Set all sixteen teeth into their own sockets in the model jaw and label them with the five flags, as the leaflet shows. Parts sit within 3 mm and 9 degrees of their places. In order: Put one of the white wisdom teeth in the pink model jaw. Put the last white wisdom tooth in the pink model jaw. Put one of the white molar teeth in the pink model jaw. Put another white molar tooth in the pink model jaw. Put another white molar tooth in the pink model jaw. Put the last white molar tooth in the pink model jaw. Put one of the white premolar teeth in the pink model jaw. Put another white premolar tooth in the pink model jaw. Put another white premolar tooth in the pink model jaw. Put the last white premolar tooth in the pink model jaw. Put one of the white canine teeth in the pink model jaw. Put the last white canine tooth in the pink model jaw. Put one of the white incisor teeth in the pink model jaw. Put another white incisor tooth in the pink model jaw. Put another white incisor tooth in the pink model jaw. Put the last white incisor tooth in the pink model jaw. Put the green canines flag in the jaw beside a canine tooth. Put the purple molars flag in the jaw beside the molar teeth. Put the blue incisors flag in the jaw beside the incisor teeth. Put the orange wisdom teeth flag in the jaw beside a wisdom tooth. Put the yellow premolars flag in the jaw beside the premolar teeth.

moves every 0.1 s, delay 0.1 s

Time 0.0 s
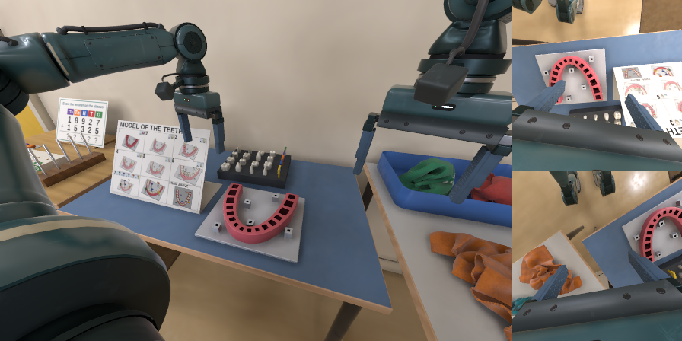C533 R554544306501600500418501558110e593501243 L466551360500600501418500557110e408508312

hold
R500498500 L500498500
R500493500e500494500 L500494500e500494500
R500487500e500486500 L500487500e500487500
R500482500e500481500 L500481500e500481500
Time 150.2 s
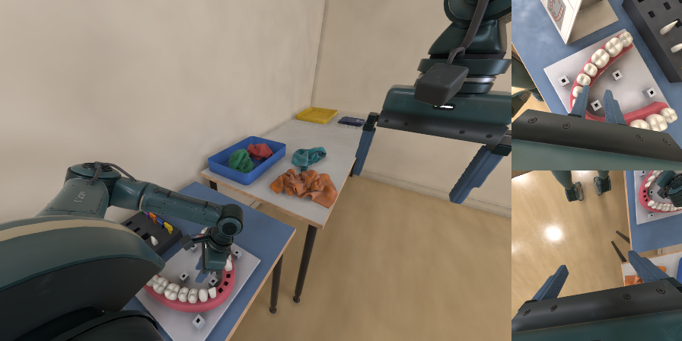C533 R554544306501600500418501558110e593502243 L456636326455588489477500597027e414560327

L467501525501515491500
L468501525501515491500
L467501525500515490500
L467501524500515490500
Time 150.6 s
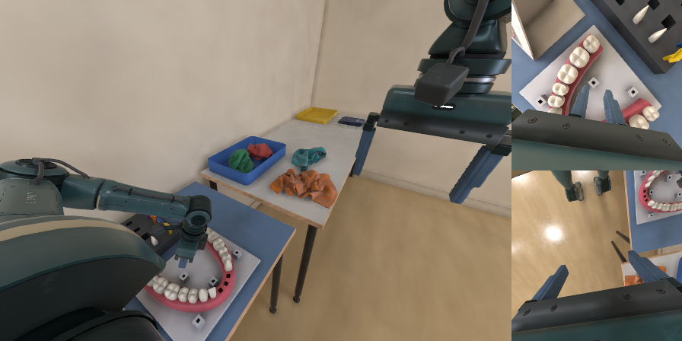C533 R554544306501600500418501558110e593502243 L442636337466594500500500600027e399552316

L468501524499515491500
L468501524499515491500
L467500524498515491500e485492479
L467500524498515491500
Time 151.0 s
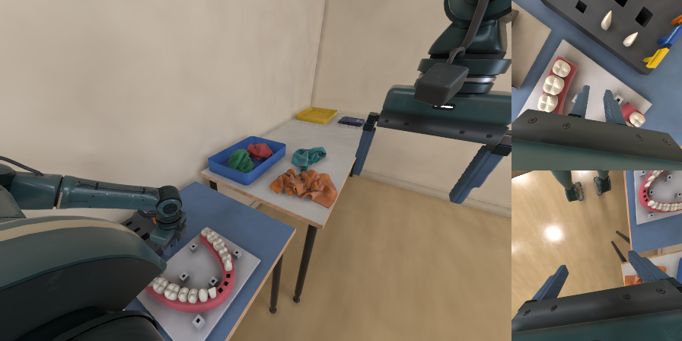C533 R554544306501600500418501558110e593501243 L427637348480598504523500597027e390544305

L468500524498515491500
L468500523497515491500
L470500521496515492500
L473500519496513493500
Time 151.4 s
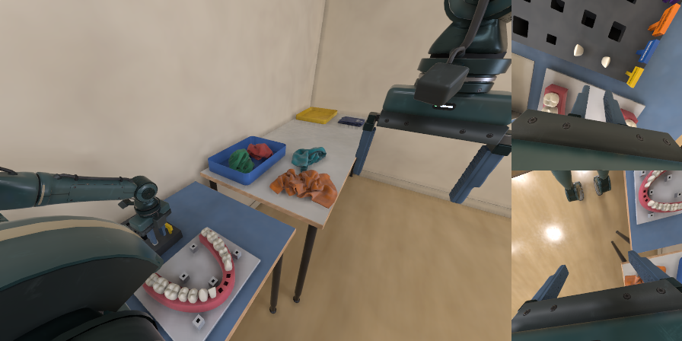C533 R554543306501600500418501558110e593501243 L413637358495600503544500590027e387543299

L479500515498510495500
L486500510
L491500506
L495500503
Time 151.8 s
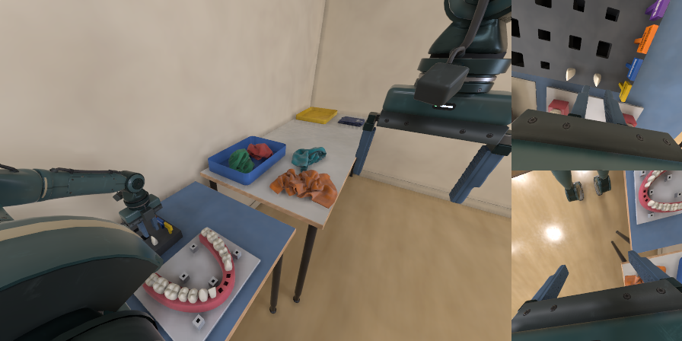C533 R554543306501600500418501558110e593501243 L405637364501600500554500584027e388543301

hold
hold
hold
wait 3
L499507500499500500506
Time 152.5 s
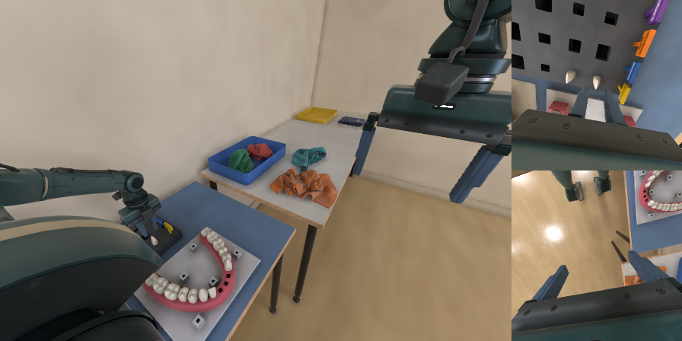C533 R554543306501600500418501558110e593501243 L404637364500600500554500584027e388544301

L499516500
L500523501
L500525500
L500522500
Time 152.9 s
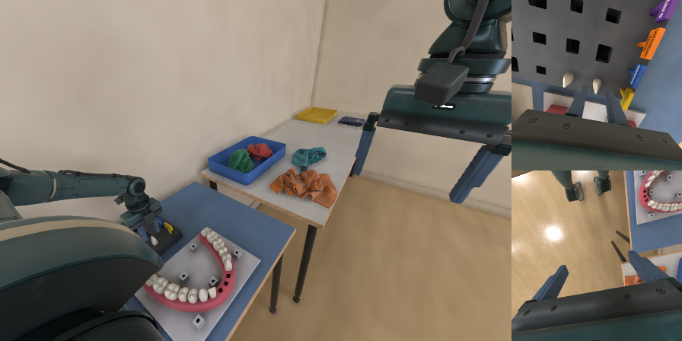C533 R554543306501600500418501558110e593501243 L404643364500600499554501584033e390545304

L500518500
L499513500
L500510500
L500506500
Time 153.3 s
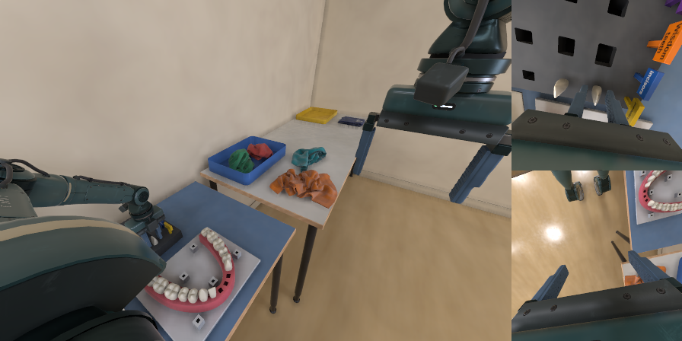C533 R554543306501600500418501558110e593501243 L404651364500600499554500584033e392548308

L500502500
hold
hold
L500500500500499501480
hold
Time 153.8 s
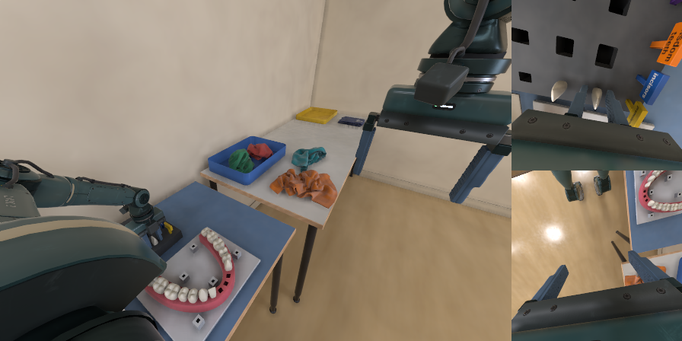C533 R554543306501600500418501558110e593501243 L403652364500600499554500584033e393548309

L501500500500500500500
hold
hold
hold
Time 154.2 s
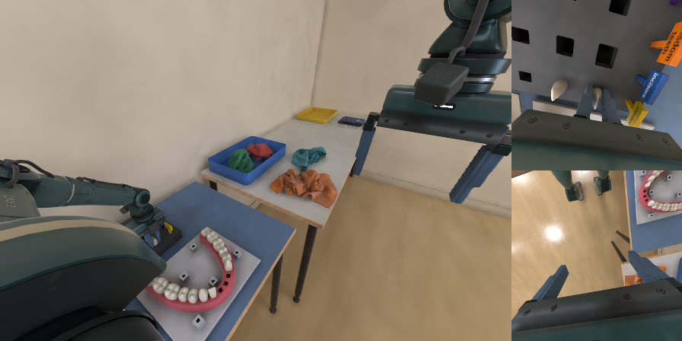C533 R554543306501600500418501558110e593501243 L404652364500600499553501585017e393548309

L500495500
L500487500
L500478500
L500471500
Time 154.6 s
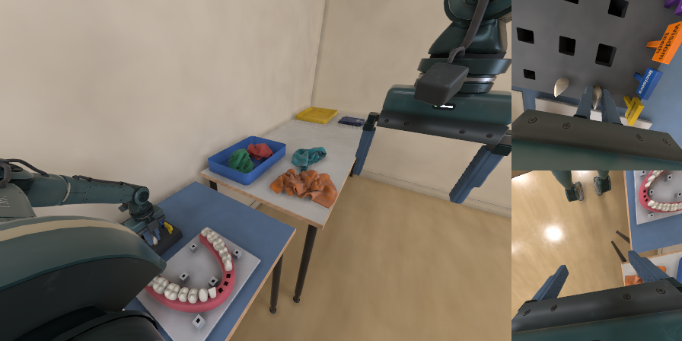C533 R554543306501600500418501558110e593501243 L404648364500600499553501585017e392547308

L502467499500503500500
L506467498500508500500
L511471495500510500500e491496485
L517476492500510500500
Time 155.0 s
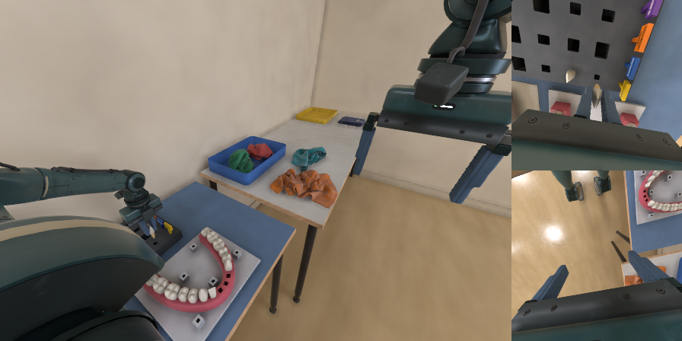C533 R554543306501600500418501558110e593501243 L405634364499600500559500580017e388543301

L524483488499511499500
L531490485499512500500
L537496483500514500500
L543499480500516500500
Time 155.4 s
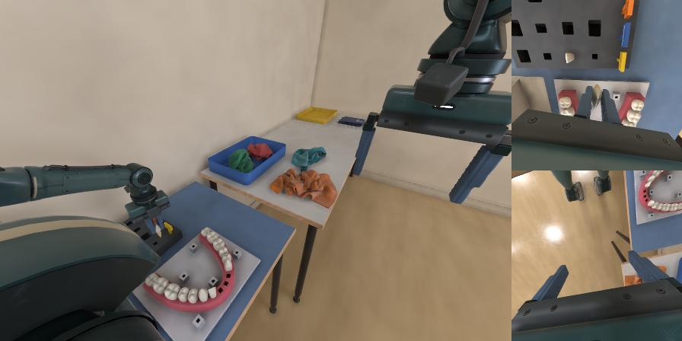C533 R554544306501600500418501558110e593501243 L417628358499600500573501569017e386542297

L546500478500517499500
L547500477500517499500
L548500477500517500500
L548500478500517500500
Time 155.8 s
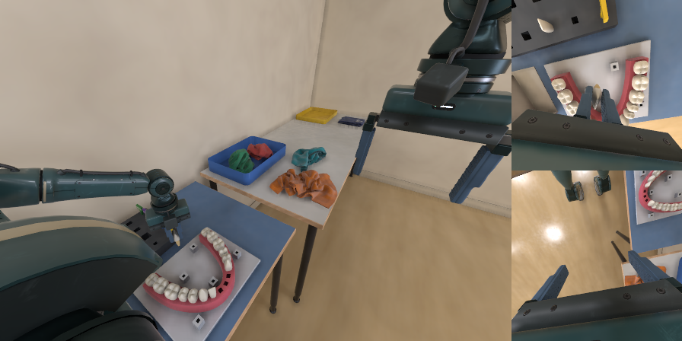C533 R554544306501600500418501558110e593501243 L437628348500600500588500548017e387543300

L548500478500517500500
L547500477499517500500
L547500477499517500500
L547500478500517499500
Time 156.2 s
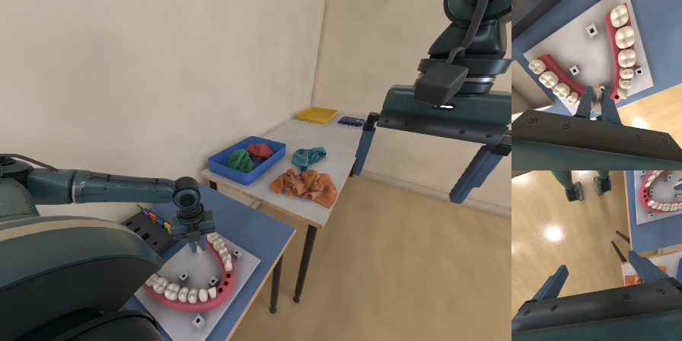C533 R554544306501600500418501558110e593501243 L459628338499600500597501523017e393547309

L544500479500516499500
L540500481500514500500e529510527
L531500486500510500500e524507521
L519499492500505499500
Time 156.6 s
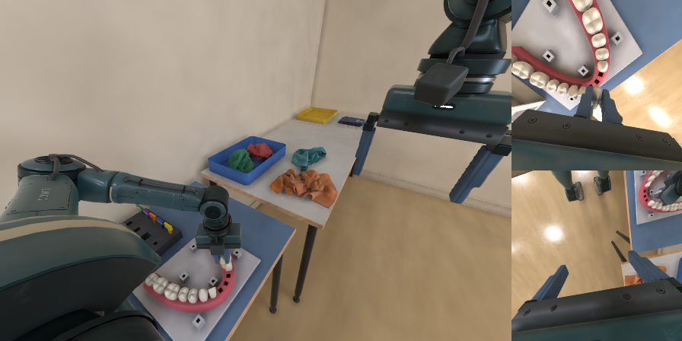C533 R554543306501600500418501558110e593501243 L477628330499600501600501501017e404552321

L510500495
L505500497
hold
hold
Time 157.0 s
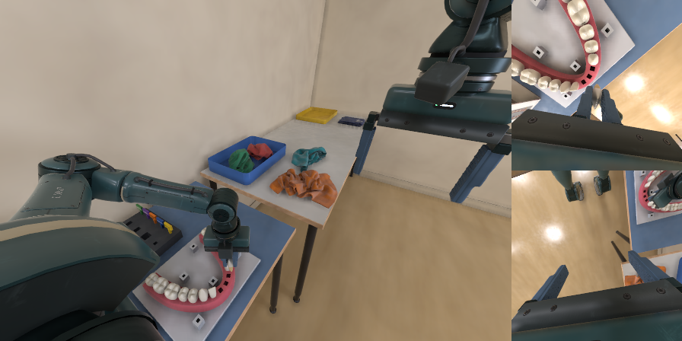C533 R554543306501600500418501558110e593501243 L481627328500600500600500498017e409554325

L500500500
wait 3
L495502506
L490505512
L490509511
L493513507
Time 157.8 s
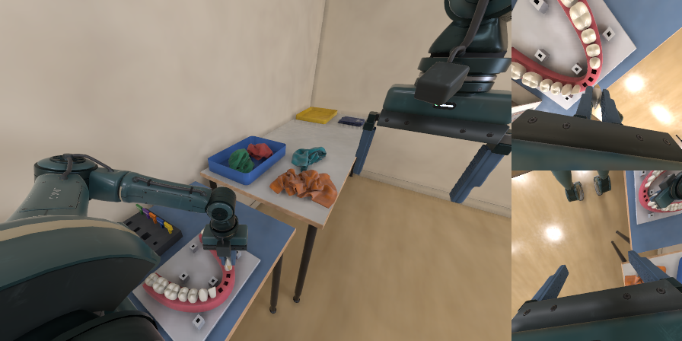C533 R554543306501600500418501558110e593501243 L479629330500600500600500498017e407553323

L497520504
L499526501
L500526500
L500523500
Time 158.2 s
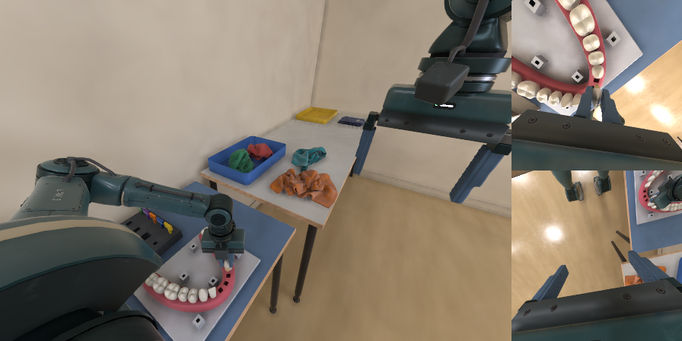C533 R554543306501600500418501558110e593501243 L477637332500600500600500498017e408555324

L500520499
L500518499
L500516500
L500514500
